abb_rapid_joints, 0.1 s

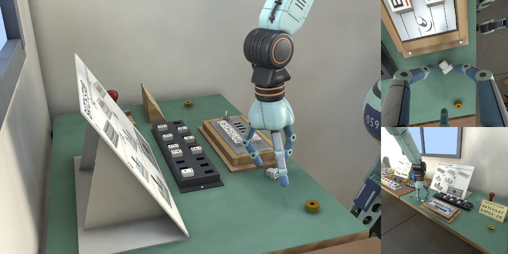R joints -14 36 102 -2 37 -119, 460 128 859, -5 0 -100, -70 71 4, 94, tips 0 -30 147, 26 15 147, -91 52 134. Torso joints 283. Base. Camera 880 904 1307, -27 -88 -38, -95 32 -5
MoveAbsJ [-14.4,36.4,102.2,-1.6,36.9,-119.2], vmax, fine, tool0;
g_MoveTo 93.9;
Set_thumb [0.0,-30.3,146.9];
Set_index [25.9,15.4,146.8];
Set_middle [-90.7,51.9,133.8];
Set_torso [283.1];
Set_base [0.0,0.0,0.0];

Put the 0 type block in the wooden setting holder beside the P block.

MoveAbsJ [-15.1,35.4,103.7,-3.2,35.3,-135.1], vmax, fine, tool0;
g_MoveTo 94.1;
Set_thumb [0.0,-30.7,146.4];
Set_index [25.7,15.0,146.7];
Set_middle [-90.9,52.0,133.7];
